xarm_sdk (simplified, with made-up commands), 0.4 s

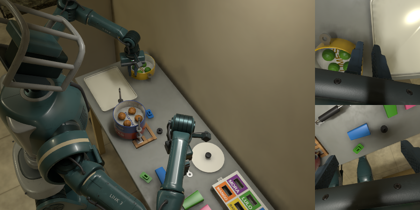R 380 -280 247, 1 0 -100, -12 -99 0, 110. L 447 271 107, 0 -1 -100, -97 25 0, 16. Base. Camera 63 -684 1214, 29 53 -80, 90 -44 4
right.set_servo_cartesian([379.8, -280.1, 246.6, -180.0, -0.4, -6.7])
right.set_gripper_position(850)
left.set_servo_cartesian([446.6, 270.9, 107.2, 179.8, -0.4, -104.2])
left.set_gripper_position(126)
base.move(0.0, 0.0, 0.0)

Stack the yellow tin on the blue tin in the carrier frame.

right.set_servo_cartesian([379.5, -279.9, 246.8, -180.0, -0.4, -6.8])
left.set_servo_cartesian([461.5, 362.0, 86.1, 180.0, -0.1, -107.0])
